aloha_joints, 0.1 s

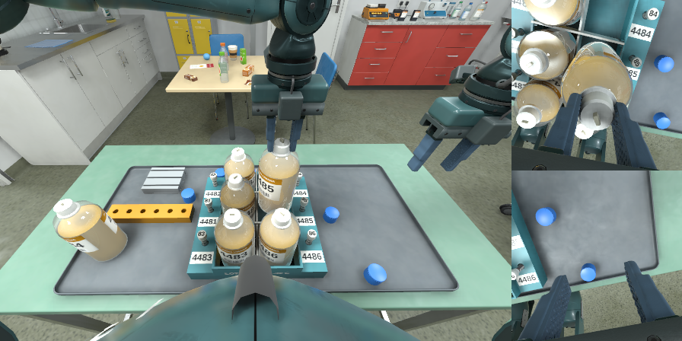R joints 121 72 -105 114 -76 99 -138, 386 -334 275, 0 0 -100, 0 -100 0, 54. L joints 124 4 -108 85 126 -80 73, 417 -50 298, 0 0 -100, 1 -100 0, 31. Torso joints 421. Base. Head 0 45. Camera 111 0 532, 71 0 -71, 0 -100 0
[2.165, 0.062, -1.883, 1.477, 2.196, -1.400, 1.273, 0.28, 2.104, 1.248, -1.832, 1.982, -1.318, 1.732, -2.414, 0.49, 0.421, 0.000, 0.000, 0.000, -0.001, 0.785]

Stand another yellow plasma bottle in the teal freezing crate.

[2.142, 0.059, -1.894, 1.498, 2.174, -1.372, 1.290, 0.01, 2.104, 1.249, -1.832, 1.984, -1.318, 1.732, -2.413, 0.49, 0.421, 0.000, 0.000, 0.000, -0.001, 0.785]
